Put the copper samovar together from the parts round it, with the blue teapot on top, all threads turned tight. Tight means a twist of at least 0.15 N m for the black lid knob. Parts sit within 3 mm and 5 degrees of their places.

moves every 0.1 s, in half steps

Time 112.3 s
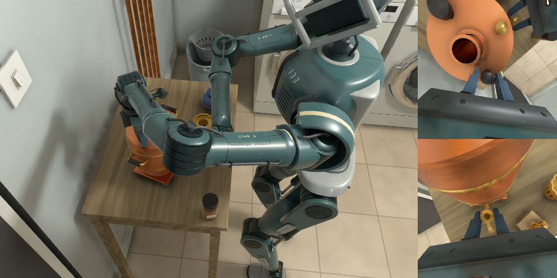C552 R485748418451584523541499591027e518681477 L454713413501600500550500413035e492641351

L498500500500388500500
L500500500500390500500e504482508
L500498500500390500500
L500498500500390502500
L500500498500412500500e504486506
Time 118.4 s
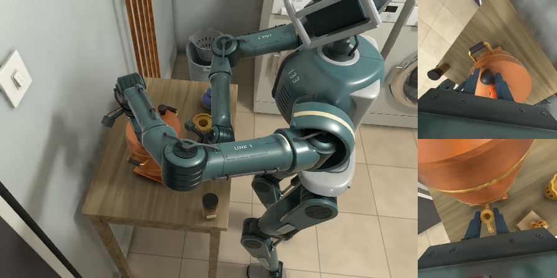C552 R485748418451584523541499591027e518681477 L454714413501600501448500585035e490651348

L500498500500390500500e502488502
L500498500498388500500
L500498500498390500500
L500500500500390500500e502488502
L500500498500390500500
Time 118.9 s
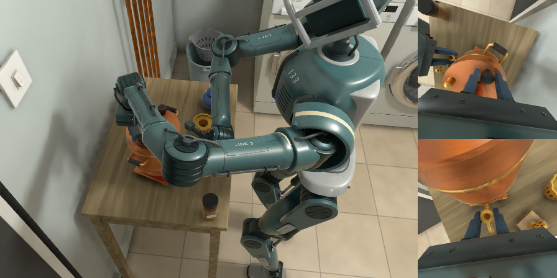C552 R485748418451584523541499591027e518681477 L454713413501600500400501498035e490648348

L500500500500390500500
L500500500500388500500e502488504
L500500500500388500500
L500498500500390500500
L500500500500390500500e502486504
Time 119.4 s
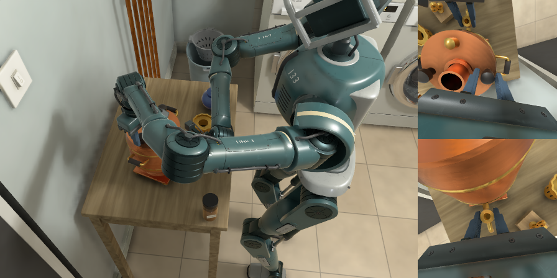C552 R485748418451584523541499591027e518681477 L454713413501600500451501413035e491645349

L500500500500390500500
L500498500500390500500
L500498500500390500500e504484506
L500500500500390500500
L500500500500390500500
